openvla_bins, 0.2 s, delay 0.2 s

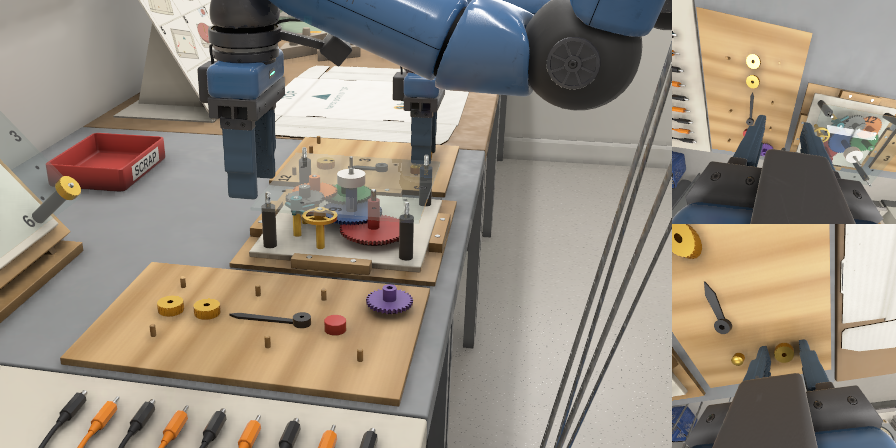R 132 -111 1283, 2 91 41, 23 -40 89, 42. L -86 -49 875, 1 92 40, 22 -39 89, 50. Base. Camera 440, -1 -91 -40

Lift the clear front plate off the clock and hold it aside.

128 128 128 128 128 128 115 150 116 155 128 128 128 137 128 128 128
